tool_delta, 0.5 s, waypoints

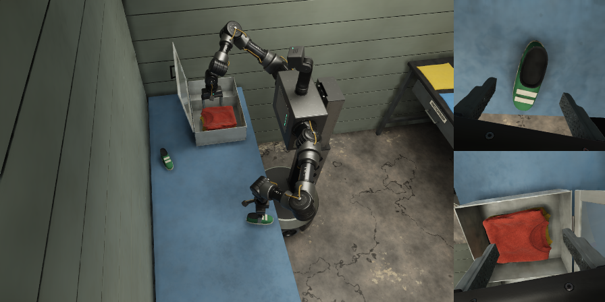R -82 1450 1439, 0 100 0, -97 0 -25, 91. L 178 1676 849, 1 100 -1, 3 1 100, 91. Base. Camera 1772, 0 80 60, 100 0 0

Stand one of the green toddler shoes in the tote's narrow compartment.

R500500500 L500500553500500500483 B500500500
